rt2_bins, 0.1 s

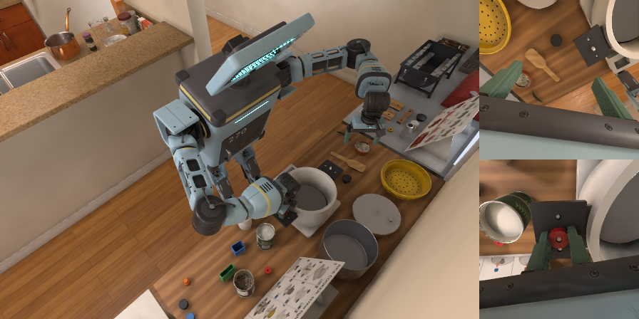R 401 -77 152, 0 0 -100, -21 98 0, 26. L 439 321 310, 0 -1 -100, -71 -71 0, 105. Base. Camera 738 -514 1209, -50 36 -79, 65 75 -7

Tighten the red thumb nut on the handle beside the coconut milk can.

0 128 128 128 126 128 86 255 128 128 128 128 128 128 12 128 128 128
